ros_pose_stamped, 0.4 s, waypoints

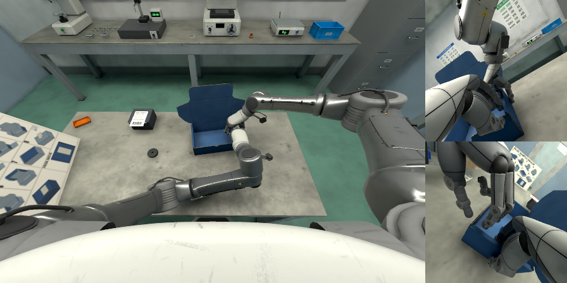R 602 -123 44, 2 -8 -100, -16 98 -9, 18, tips 16 34 133, 23 68 134, 9 68 132, -11 46 63. L 521 -123 97, 41 3 -91, -90 -15 -41, 26, tips 15 -30 134, 26 -72 135, 7 -72 136, -11 -44 71. Base. Head 0 56. Camera 126 -2 676, 56 0 -83, 0 -100 0
right_pose: {position: {x: 0.6019, y: -0.1225, z: 0.0442}, orientation: {x: -0.080, y: 0.996, z: -0.043, w: 0.006}}
right_gripper: {position: 0.0176}
right_thumb: {thumb_x: 0.0160, thumb_y: 0.0339, thumb_z: 0.1326}
right_index: {index_x: 0.0227, index_y: 0.0675, index_z: 0.1341}
right_middle: {middle_x: 0.0089, middle_y: 0.0679, middle_z: 0.1324}
right_ring: {ring_x: -0.0108, ring_y: 0.0458, ring_z: 0.0631}
left_pose: {position: {x: 0.5212, y: -0.1230, z: 0.0969}, orientation: {x: -0.743, y: 0.635, z: -0.149, w: 0.149}}
left_gripper: {position: 0.0258}
left_thumb: {thumb_x: 0.0151, thumb_y: -0.0297, thumb_z: 0.1342}
left_index: {index_x: 0.0261, index_y: -0.0716, index_z: 0.1353}
left_middle: {middle_x: 0.0069, middle_y: -0.0719, middle_z: 0.1356}
left_ring: {ring_x: -0.0107, ring_y: -0.0440, ring_z: 0.0714}
base: {forward: 0.0000, left: 0.0000, turn_left: 0.000}
head: {pan: 0.001, tilt: 0.978}

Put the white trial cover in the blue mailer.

right_pose: {position: {x: 0.6028, y: -0.1225, z: 0.0740}, orientation: {x: -0.080, y: 0.996, z: -0.042, w: 0.005}}
right_gripper: {position: 0.0556}
right_thumb: {thumb_x: 0.0123, thumb_y: 0.0136, thumb_z: 0.1337}
right_index: {index_x: 0.0252, index_y: 0.0881, index_z: 0.1353}
right_middle: {middle_x: 0.0072, middle_y: 0.0892, middle_z: 0.1349}
right_ring: {ring_x: -0.0108, ring_y: 0.0448, ring_z: 0.0686}
left_pose: {position: {x: 0.5105, y: -0.0854, z: 0.1238}, orientation: {x: -0.741, y: 0.641, z: -0.143, w: 0.142}}
left_gripper: {position: 0.0257}
left_thumb: {thumb_x: 0.0153, thumb_y: -0.0301, thumb_z: 0.1338}
left_index: {index_x: 0.0260, index_y: -0.0715, index_z: 0.1358}
left_ring: {ring_x: -0.0107, ring_y: -0.0439, ring_z: 0.0715}
